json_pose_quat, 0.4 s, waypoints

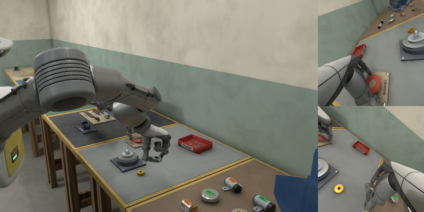R 600 -124 94, 0 0 -100, 93 36 0, 17, tips 16 27 122, 18 74 124, 7 48 68, -11 47 60. L 590 223 24, 1 -1 -100, -87 50 -1, 42, tips 12 -10 134, 16 -89 135, 7 -47 80, -10 -43 71. Base. Camera 421 -1002 556, 20 93 -29, 98 -22 -1
{"right": {"position": [0.600, -0.124, 0.094], "rotation": [0.000, -0.565, -0.825, -0.001], "gripper": 0.017, "thumb": [0.016, 0.027, 0.122], "index": [0.018, 0.074, 0.124], "middle": [0.007, 0.048, 0.068], "ring": [-0.011, 0.047, 0.060]}, "left": {"position": [0.590, 0.223, 0.024], "rotation": [0.001, -0.500, 0.866, -0.007], "gripper": 0.042, "thumb": [0.012, -0.010, 0.134], "index": [0.016, -0.089, 0.135], "middle": [0.007, -0.047, 0.080], "ring": [-0.010, -0.043, 0.071]}, "base": [0.000, 0.000, 0.000]}

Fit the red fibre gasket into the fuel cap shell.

{"right": {"gripper": 0.003, "thumb": [0.019, 0.038, 0.119], "index": [0.020, 0.062, 0.120], "middle": [0.007, 0.048, 0.069]}, "left": {"position": [0.590, 0.223, 0.023], "rotation": [0.001, -0.500, 0.866, -0.008], "gripper": 0.018, "thumb": [0.012, -0.014, 0.134], "index": [0.016, -0.080, 0.135]}}
